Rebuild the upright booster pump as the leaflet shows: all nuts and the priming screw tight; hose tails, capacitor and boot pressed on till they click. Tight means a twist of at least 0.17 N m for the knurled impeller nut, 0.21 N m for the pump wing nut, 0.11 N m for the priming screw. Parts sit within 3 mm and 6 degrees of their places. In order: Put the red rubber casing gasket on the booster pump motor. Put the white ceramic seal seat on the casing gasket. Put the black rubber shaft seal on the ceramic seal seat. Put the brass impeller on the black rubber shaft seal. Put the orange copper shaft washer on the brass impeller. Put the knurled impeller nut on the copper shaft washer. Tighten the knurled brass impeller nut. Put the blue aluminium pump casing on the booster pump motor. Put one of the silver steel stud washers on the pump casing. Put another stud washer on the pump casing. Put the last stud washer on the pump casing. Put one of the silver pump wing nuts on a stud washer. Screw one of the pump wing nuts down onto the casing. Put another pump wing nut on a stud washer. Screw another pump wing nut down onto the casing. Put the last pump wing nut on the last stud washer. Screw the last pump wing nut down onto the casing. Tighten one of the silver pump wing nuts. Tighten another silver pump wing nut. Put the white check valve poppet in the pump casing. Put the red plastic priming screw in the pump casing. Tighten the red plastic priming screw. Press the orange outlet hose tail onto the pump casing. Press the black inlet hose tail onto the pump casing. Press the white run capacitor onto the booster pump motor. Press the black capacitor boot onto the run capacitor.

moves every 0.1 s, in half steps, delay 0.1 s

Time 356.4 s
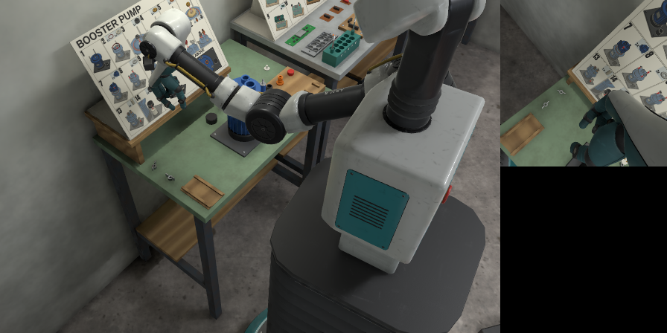C551 R450723482540589477416545530012t515527625i516566625m506544574r490540566l479539560e511692441

R478578463485440531500
R484584470491442533500
R487590472495442538500
R489594472499442539500
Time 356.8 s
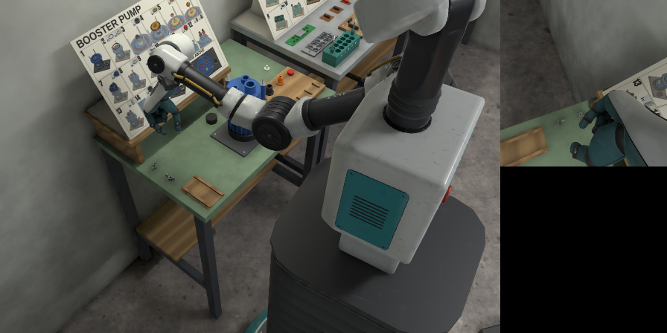C551 R445739475530594483405528490012t515527625i516566625m506544574r490540566l479539560e515696441

R491600473503442539500
R490600475509446536500
R490596475513452533500
R493584479512460526500
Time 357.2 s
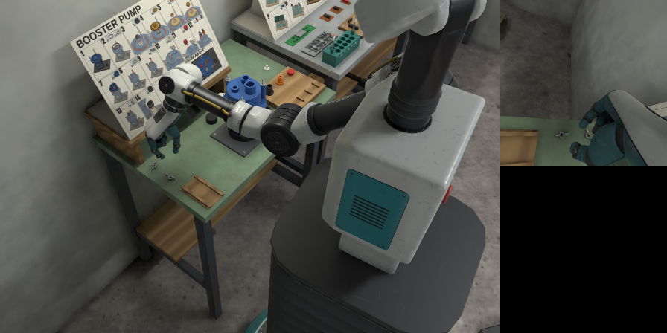C551 R441758471511599493411507455012t515527625i516566625m506544574r490540566l479539560e519702441

R496566485509472518500
R499540493506484512500
R502518496
hold
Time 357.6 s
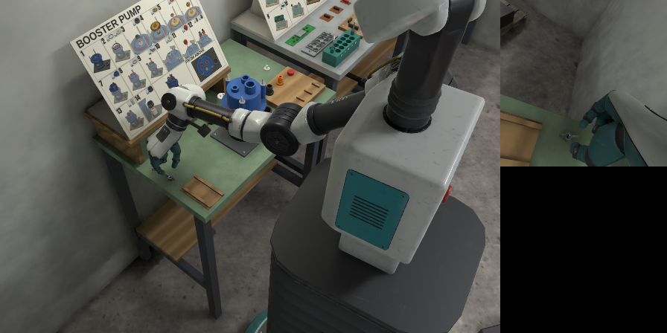C551 R440770469500600499420500440012t515527625i516566625m506544574r490540566l479539560e519701441

hold
R501496498
hold
R501498498
R497510501
R491524505
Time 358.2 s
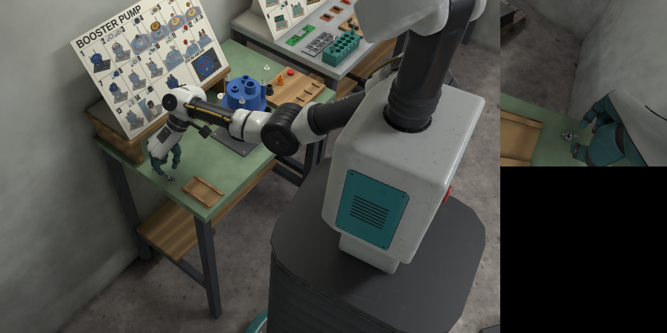C551 R440770469500600499420500440012t515527625i516566625m506544574r490540566l479539560e520702441

R491528505503502499500
R496522503
R501514498502500501500
hold
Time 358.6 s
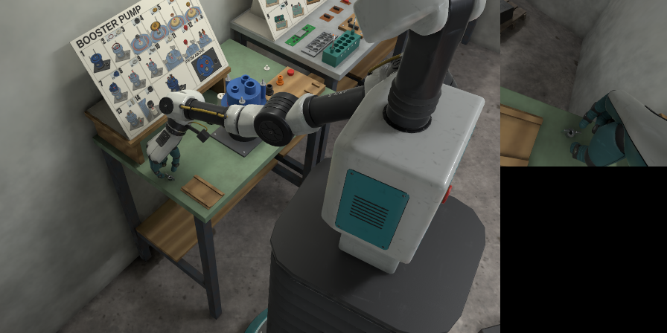C551 R439775470501600500419501441012t515527625i516566625m506544574r490540566l479539560e516696444

hold
hold
hold
R502496496t500506500i500495500
hold
